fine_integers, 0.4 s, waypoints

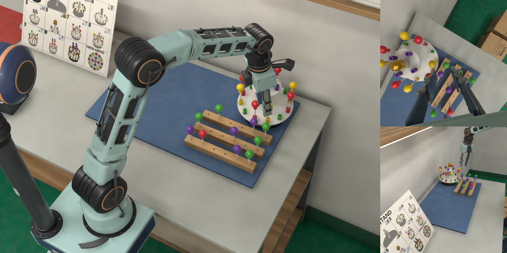R 537 -230 197, 10 -9 -99, -70 -71 -1, 39. Base. Camera -441 -613 1421, 51 35 -78, 50 -87 -6
53670,-22961,19731,28648,-11721,1995,3869,0,0,0

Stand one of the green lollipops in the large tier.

47609,-23049,18020,29287,-7656,3611,3870,-3,2,0
